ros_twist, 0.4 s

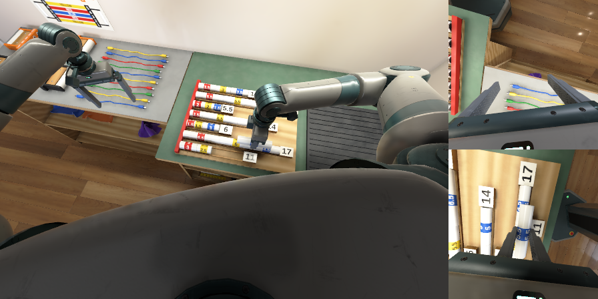R 376 -193 894, 0 0 -100, -92 40 0, 32. L 649 329 947, 0 0 -100, 0 100 0, 128. Base. Head -12 68. Camera 112 -12 1533, 37 -8 -93, -21 -98 0

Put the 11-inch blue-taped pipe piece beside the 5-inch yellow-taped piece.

right_twist: {linear: {x: -0.007, y: 0.195, z: -0.028}, angular: {x: 0.00, y: 0.00, z: 0.00}}
right_gripper: {position: 0.022}
left_twist: {linear: {x: 0.000, y: 0.002, z: -0.001}, angular: {x: 0.00, y: 0.00, z: 0.00}}
left_gripper: {position: 0.128}
cmd_vel: {linear: {x: 0.000, y: 0.000}, angular: {z: 0.000}}
head: {pan: 0.00, tilt: 0.00}
